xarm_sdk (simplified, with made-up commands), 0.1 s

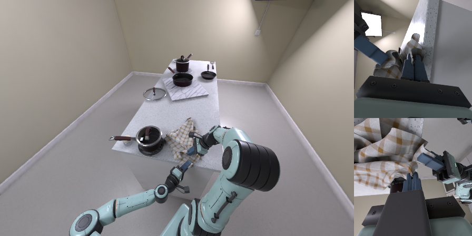R 193 -379 993, 42 32 -85, -64 77 -2, 3. L 176 -350 922, 2 -99 -16, -3 16 -99, 6. Camera 10 -61 1623, 48 -54 -69, -75 -67 0
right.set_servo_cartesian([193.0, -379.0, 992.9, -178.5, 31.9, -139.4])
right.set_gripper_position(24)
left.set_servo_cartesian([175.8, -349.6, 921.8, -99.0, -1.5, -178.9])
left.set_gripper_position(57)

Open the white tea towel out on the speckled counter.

right.set_servo_cartesian([192.9, -378.9, 992.9, -178.6, 31.9, -139.4])
right.set_gripper_position(50)
left.set_servo_cartesian([170.9, -346.5, 931.3, -98.5, -8.3, -175.1])
left.set_gripper_position(0)
